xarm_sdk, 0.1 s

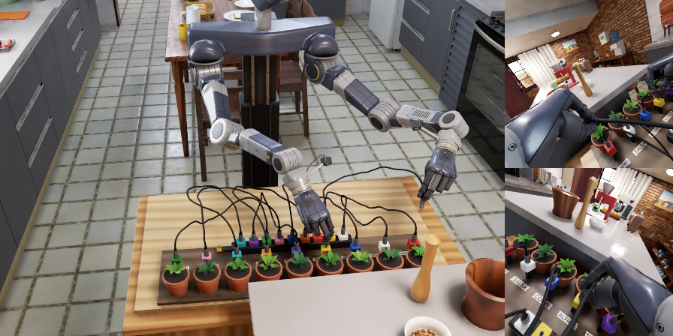R 748 104 148, 13 31 -94, 97 16 19, 0, tips 16 39 125, 24 49 125, 7 55 127, -10 42 58, -22 41 53. L 719 378 244, 30 -40 -87, -86 28 -43, 0, tips 14 -36 125, 23 -46 124, 6 -53 126, -10 -42 60, -21 -40 54. Base. Camera 1816 -194 1125, -82 7 -56, 9 100 -2
right.set_servo_cartesian([748.1, 104.1, 148.4, 168.7, -16.4, 102.8])
right.set_gripper_position(0)
right.move_thumb(15.8, 39.1, 124.6)
right.move_index(23.7, 49.4, 124.5)
right.move_middle(7.0, 54.8, 126.6)
right.move_ring(-10.2, 42.2, 57.9)
right.move_little(-21.7, 40.9, 52.8)
left.set_servo_cartesian([718.9, 377.8, 243.5, -153.8, -14.9, -115.5])
left.set_gripper_position(0)
left.move_thumb(14.3, -35.5, 125.1)
left.move_index(23.2, -46.0, 124.2)
left.move_middle(6.1, -53.4, 125.9)
left.move_ring(-9.6, -41.5, 60.1)
left.move_little(-21.1, -40.0, 54.4)
base.move(0.0, 0.0, 0.0)

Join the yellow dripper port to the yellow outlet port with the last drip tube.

right.set_servo_cartesian([748.7, 103.6, 144.5, 168.7, -16.4, 102.8])
right.move_thumb(15.3, 47.1, 121.8)
right.move_index(23.3, 48.2, 124.1)
right.move_middle(5.9, 49.5, 124.0)
right.move_ring(-10.3, 42.4, 57.6)
right.move_little(-21.4, 40.9, 52.7)
left.set_servo_cartesian([718.8, 377.8, 243.6, -153.8, -14.9, -115.5])
left.move_thumb(15.0, -43.7, 122.8)
left.move_index(22.5, -45.8, 124.3)
left.move_middle(5.8, -50.0, 124.6)
left.move_ring(-9.7, -41.5, 60.0)
left.move_little(-20.7, -40.0, 54.5)
base.move(0.0, 0.1, 0.0)
